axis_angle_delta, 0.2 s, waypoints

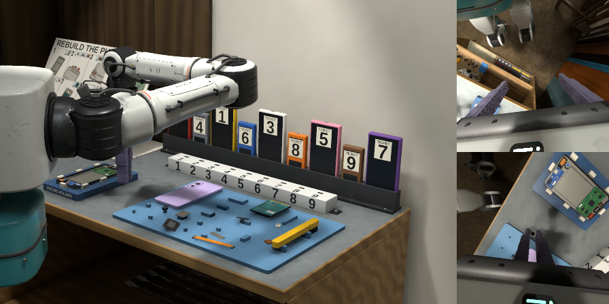R 431 -239 65, -1 0 -100, 98 -22 -1, 14. L 337 159 180, 0 0 -100, 0 100 0, 128. Camera -1168 -424 639, 95 -3 -31, -3 -100 1

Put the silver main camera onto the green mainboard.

right position: 5.1 2.2 0.0; rotation: 0.03 -0.05 -1.00 8.0; gripper: 1.2
left position: 0.0 0.0 0.0; rotation: -0.90 0.35 -0.26 0.1
